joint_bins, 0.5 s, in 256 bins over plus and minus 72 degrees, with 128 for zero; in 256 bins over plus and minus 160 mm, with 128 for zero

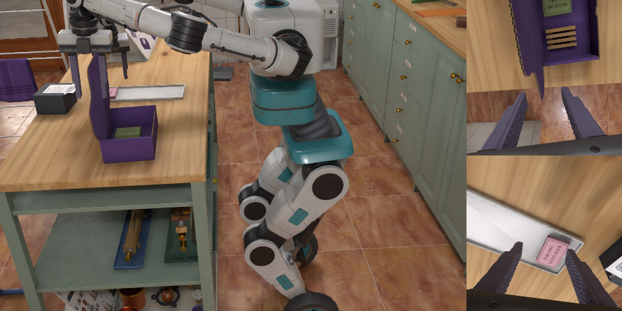R joints 106 21 -114 61 -86 89 -68, 613 -264 103, 8 -32 -94, 97 25 0, 70. L joints 116 26 -102 60 -72 98 -55, 583 216 238, 7 0 -100, -100 -3 -7, 56. Torso joints 283. Base. Camera 254 1517 762, -3 -87 -50, -100 6 -4

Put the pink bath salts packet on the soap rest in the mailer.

116 113 128 72 130 133 112 139 128 128 128 128 128 128 128 111 128 128 128 128
